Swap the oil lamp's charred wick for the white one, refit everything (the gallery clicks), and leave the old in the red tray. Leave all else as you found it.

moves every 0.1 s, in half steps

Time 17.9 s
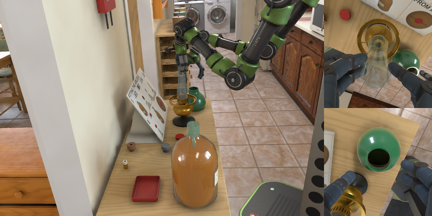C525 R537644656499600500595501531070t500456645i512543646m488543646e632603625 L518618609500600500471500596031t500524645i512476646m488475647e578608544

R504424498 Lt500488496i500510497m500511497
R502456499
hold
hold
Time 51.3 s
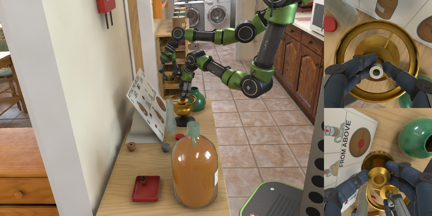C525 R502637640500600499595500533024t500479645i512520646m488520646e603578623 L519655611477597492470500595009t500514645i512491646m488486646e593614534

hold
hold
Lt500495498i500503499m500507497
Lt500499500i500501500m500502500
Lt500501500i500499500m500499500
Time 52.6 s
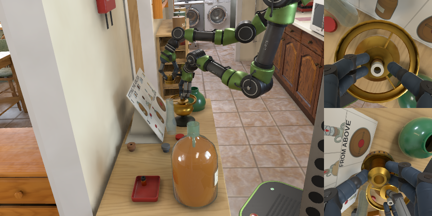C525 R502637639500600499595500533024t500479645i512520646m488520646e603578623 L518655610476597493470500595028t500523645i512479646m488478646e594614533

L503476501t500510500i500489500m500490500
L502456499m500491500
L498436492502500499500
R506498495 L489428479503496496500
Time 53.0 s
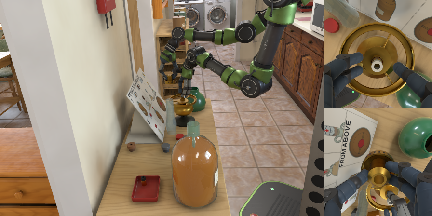C525 R502637639500600499595500533024t500479645i512520646m488520646e603578623 L518649610476597493470500595048t500533645i512468646m488469647e593614534

R514498479 L474430455507492492500
R524500460 L459442431509490486500
R539500432 L447460408509492482500
R548502411 L442476397509494477500
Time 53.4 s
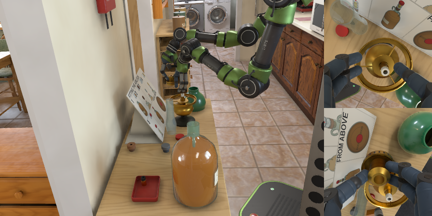C525 R505637634500600499595500532024t500479645i512520646m488520646e607583620 L513639601483598496466498594049t500533645i512468646m488468647e590614533

R556502396 L440492394508496476500
R557502393 L444500403506498477500
R555504403 L457502423503500480500
R547508421 L472502447502500486500
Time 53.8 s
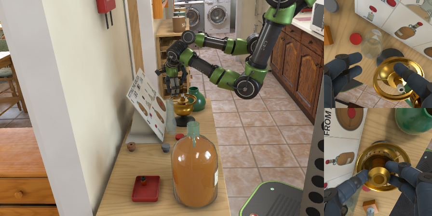C525 R513637619500600500595501533024t500479645i512520646m488520646e616594612 L504638586495600500464498593049t500533645i512468646m488468647e584613530

R533518447 L487500471
R520522469 L496500488
R510518485
hold
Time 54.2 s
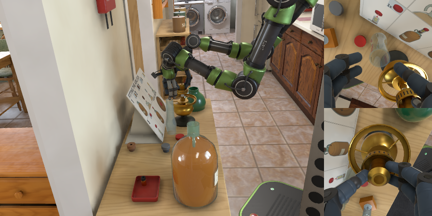C525 R518641610500600500595500532024t500479645i512520646m488520646e620598609 L501639581500600500464500593049t500533645i512468646m488468647e582612530

R504502498
hold
hold
R505508504
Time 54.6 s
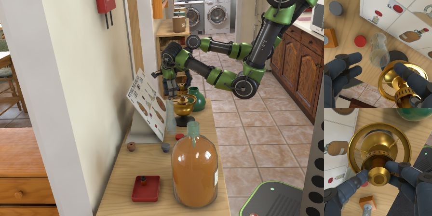C525 R518641610500600500595500533024t500479645i512520646m488520646e620598608 L501639581500600500464500593049t500533645i512468646m488468647e582612530

R505520506
R505536506
R504544503
R503542501
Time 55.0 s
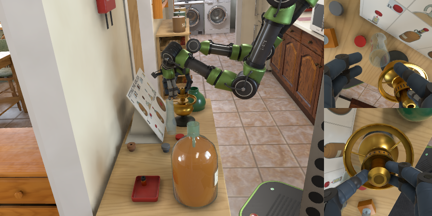C525 R518647610500600499595500533024t500479645i512520646m488520646e621598609 L501639581500600500464500593049t500533645i512468646m488468647e582612530

R503532501
hold
R503506501
hold
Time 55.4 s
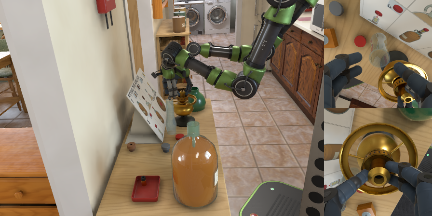C525 R518651610500600499595500533024t500479645i512520646m488520646e621598609 L501639581500600500464500593049t500533645i512468646m488468647e582612530

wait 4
R502498499
hold
hold
hold
Rt500519492i500486495m500485494
R503502501t500524489i500481493m500480492
R503506501t500525488m500479491
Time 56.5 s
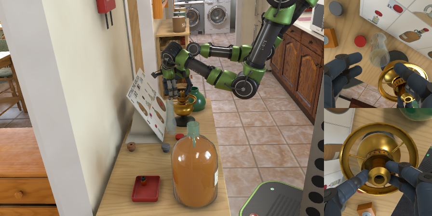C525 R518651610500600500595500533023t500480645i512520646m488520646e621598609 L501639581500600500464500593049t500533645i512468646m488468647e582612530

R503510501i500480493
R503512501t500524489
R503512501
R503512501i500479492m500478491
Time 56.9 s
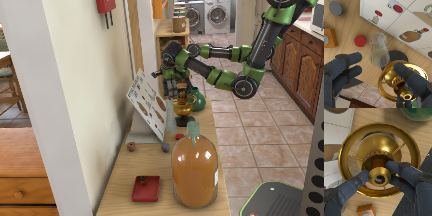C525 R518653610500600499595500533023t500481644i512520647m488520646e621598609 L501639581500600500464500593049t500533645i512468646m488468647e582612530

R503516501
R503520501
R503524501
R504528500
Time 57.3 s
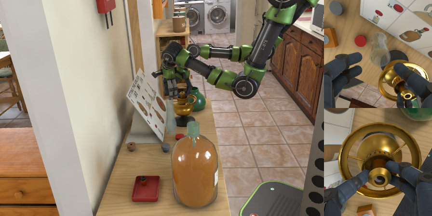C525 R518653610500600500595501532022t500481644i512520646m488520646e621598609 L502639581500600500464500593049t500533645i512468646m488468647e581612530

R504532500t500524489m500480493
R505536502
R505540502
R505540502
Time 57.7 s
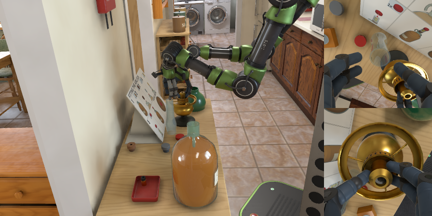C525 R518654610499600500595501532022t500482643i512521646m488521646e620598609 L502639581500600500464500593049t500533645i512468646m488468647e581612530

R507544501
R505548502
R496502502500500500500
hold
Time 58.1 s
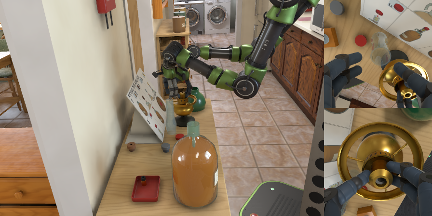C525 R518654610500600500595500532022t500482643i512521645m488521645e620597609 L502638581500600500464500593049t500533645i512468646m488468647e581612530

hold
hold
R503504501
Rt500521490i500477492m500477492
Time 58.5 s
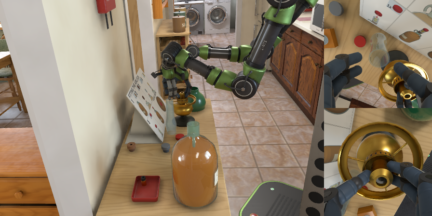C525 R517654610500600500595500532022t500483643i512522646m488522646e620597609 L501639581500600500464500593049t500533645i512468646m488468647e581612530

R503504501t500520491i500479493m500479493 L503500501
R503500501t500517493i500482494m500482494 L501512502
R503494501t500515494i500483495m500483495 L499528503
Rt500514496i500485496m500485496 L501546502
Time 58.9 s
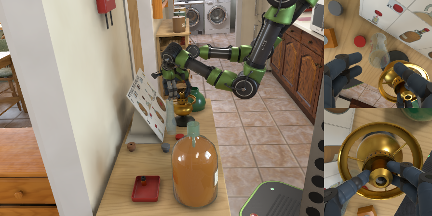C525 R517654610500600500595500532023t500482644i512522646m488522646e620598609 L501640581500600500464500593049t500533645i512468646m488468647e582612530

Rt500513496 L502560504
Rt500512496i500486496m500486496 L504558503
Ri500487496m500487496 L503548501
L502528499
